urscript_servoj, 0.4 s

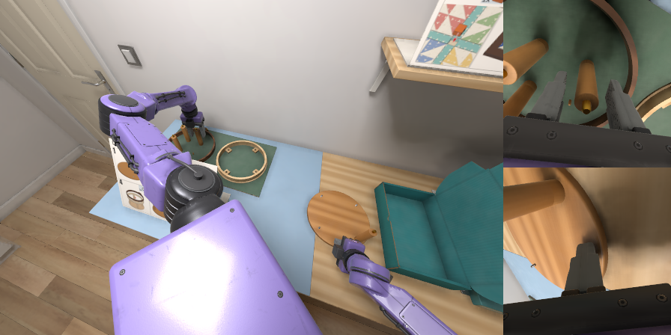R joints 76 32 69 116 -132 -60 -7, 435 16 877, 44 38 -81, -61 -54 -58, 0. L joints 65 111 84 70 -49 -78 -151, 196 770 934, 0 0 -100, 80 -60 0, 52. Torso joints 825. Base. Head 58 54. Camera 88 63 1532, 31 50 -80, 85 -52 0
servoj([1.3291, 0.5565, 1.2051, 2.0253, -2.3092, -1.0467, -0.1309]) # right
rq_move(255) # right
servoj([1.1387, 1.9345, 1.4627, 1.2180, -0.8467, -1.3595, -2.6313]) # left
rq_move(114) # left
set_torso([0.825])
set_base([0.000, 0.000, 0.0000])
set_head([1.0182, 0.9352])

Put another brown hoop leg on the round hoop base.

servoj([1.3250, 0.5514, 1.2021, 2.0149, -2.3068, -1.0439, -0.1324]) # right
rq_move(254) # right
servoj([1.1402, 1.9278, 1.4531, 1.2112, -0.8473, -1.3496, -2.6372]) # left
rq_move(223) # left
set_base([0.000, 0.000, -0.0001])
set_head([1.0169, 0.9349])
